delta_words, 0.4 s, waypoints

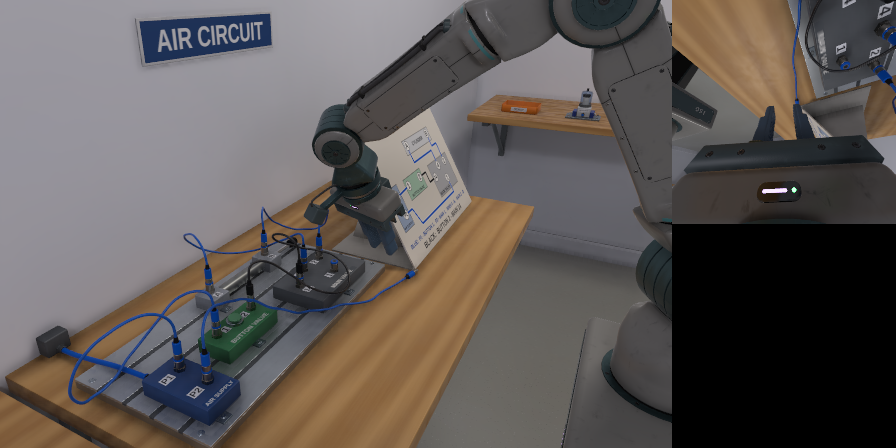R 78 386 784, 32 90 30, -67 -1 74, 26. Base. Camera 516, 0 41 91, 100 0 0

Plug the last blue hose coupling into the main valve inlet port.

R right 60 down 90 away 92 tipaway 14 ccw 18 tipright 11 B500500500
